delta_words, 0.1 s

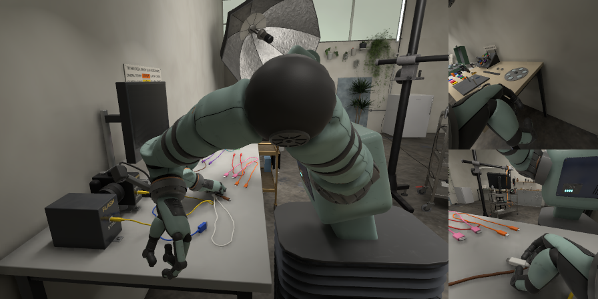R -42 422 868, 11 75 66, 99 0 -17, 6, tips 15 25 91, 15 52 92, 5 37 62. L -109 282 305, -32 87 -38, -76 0 65, 13, tips 14 -22 90, 14 -57 92, 5 -37 62. Base. Camera 423, -1 27 96, 100 2 0

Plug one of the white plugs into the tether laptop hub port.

R right 0 tipaway 0 close 1t500501500i500502499m500500501 L right 0 open 1t500500500i500500500m500500500 B500500500
